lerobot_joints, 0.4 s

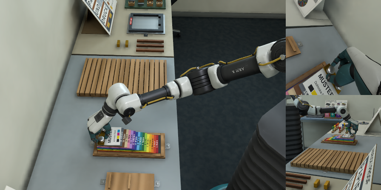R joints 16 42 70 43 -54 -4, 489 -560 886, 0 0 -100, 98 -17 0, 15, tips 17 26 125, 15 66 126, 7 45 70, -10 41 62, -22 41 56. Torso joints 438. Base. Camera 747 58 1853, -41 -54 -74, -79 61 0
{"j1.pos": 16.2, "j2.pos": 42.3, "j3.pos": 70.0, "j4.pos": 42.5, "j5.pos": -54.1, "j6.pos": -4.1, "grip.pos": 15, "thumb_x.pos": 16.7, "thumb_y.pos": 25.9, "thumb_z.pos": 124.8, "index_x.pos": 15.0, "index_y.pos": 66.2, "index_z.pos": 126.0, "middle_x.pos": 6.9, "middle_y.pos": 45.2, "middle_z.pos": 69.8, "ring_x.pos": -10.1, "ring_y.pos": 41.4, "ring_z.pos": 61.8, "little_x.pos": -21.9, "little_y.pos": 40.6, "little_z.pos": 55.5, "t1.pos": 438.5, "forward.pos": 0.0, "left.pos": 0.0, "turn_left.pos": 0.0}

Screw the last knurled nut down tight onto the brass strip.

{"j1.pos": 16.2, "j2.pos": 42.3, "j3.pos": 69.9, "j4.pos": 42.5, "j5.pos": -54.1, "j6.pos": -4.1, "grip.pos": 6, "thumb_x.pos": -0.2, "thumb_y.pos": 32.8, "thumb_z.pos": 124.3, "index_x.pos": 31.4, "index_y.pos": 60.2, "index_z.pos": 125.5, "middle_x.pos": 6.9, "middle_y.pos": 45.1, "middle_z.pos": 69.9, "ring_x.pos": -10.2, "ring_y.pos": 41.4, "ring_z.pos": 62.0, "little_x.pos": -21.3, "little_y.pos": 40.7, "little_z.pos": 55.1, "t1.pos": 438.5, "forward.pos": -0.1, "left.pos": -0.1, "turn_left.pos": 0.0}
